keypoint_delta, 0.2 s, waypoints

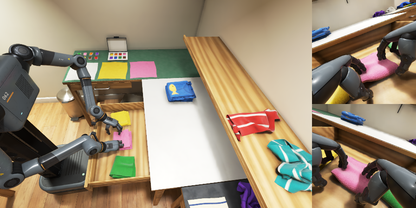R -237 1011 453, -4 94 33, 99 -2 17, 57, tips 17 10 124, 27 83 125, 6 84 124, -13 41 67. L -260 1014 550, 5 94 -33, -99 1 -10, 56, tips 17 -10 124, 27 -83 125, 6 -83 124, -13 -40 67. Base. Camera 1721, 4 77 64, 100 -5 0

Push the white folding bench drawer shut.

R496492498504500501496500499t500499500i500500500m500500500r500500500 L494494500504500500496500500t500501499i500500500m500500500r500500499 B499500500
